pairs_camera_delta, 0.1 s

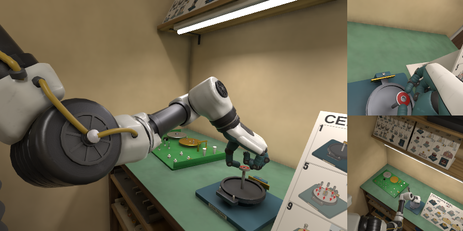R 186 142 507, -1 95 33, 98 7 -18, 12, tips 17 27 107, 18 64 109, 6 44 68, -10 41 60, -21 40 54. Base. Camera 323, 4 -98 -19

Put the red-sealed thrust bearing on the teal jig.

position x=+0 y=+3 z=+0 grip=-12 thumb thumb_x=+0 thumb_y=+3 thumb_z=-1 index index_x=+0 index_y=-4 index_z=-2 middle middle_x=+0 middle_y=+0 middle_z=-1 ring ring_x=+0 ring_y=+0 ring_z=+0 little little_x=+1 little_y=+0 little_z=+1 | base forward=+0 left=+0 turn_left=+0.0
